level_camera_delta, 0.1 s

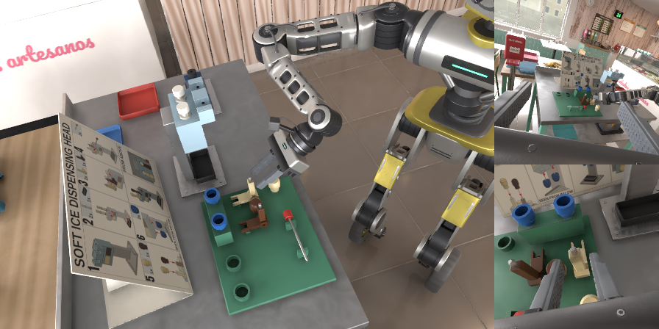R -52 745 555, -75 62 -23, -29 0 96, 34. L 517 438 274, -99 7 9, 8 -8 99, 110. Camera 833, -8 78 62, 99 11 0

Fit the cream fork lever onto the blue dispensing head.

R484512495500501500500 L500500500500500500500
